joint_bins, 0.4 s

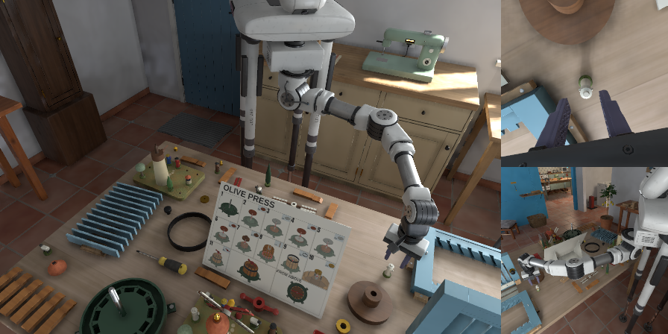R joints -50 92 102 62 82 81 36, 854 215 92, -1 -1 -100, -73 -68 1, 39. Torso joints 683. Base. Camera 1385 -336 972, -76 11 -64, 13 99 2

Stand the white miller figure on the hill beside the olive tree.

129 126 129 126 129 126 129 89 128 128 128 128
